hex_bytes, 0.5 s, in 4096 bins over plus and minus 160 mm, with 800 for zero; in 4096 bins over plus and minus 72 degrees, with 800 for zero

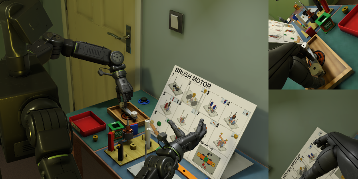R 166 634 1020, -2 -16 99, 100 -1 2, 81, tips 13 -10 103, 18 89 104, 3 90 105, -11 90 102, -24 88 86. L -52 830 1499, -1 100 0, -47 0 88, 30, tips 13 -10 105, 13 -69 105, 5 -37 63, -8 -34 55, -18 -33 50. Base. Camera 884, 0 45 89, 100 0 0

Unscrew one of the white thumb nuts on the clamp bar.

8008008008008008000008008008008008008008008008008008008008008008007E58057FC800800800D3C7FE78F802800880802800800800800800800800800800800800800
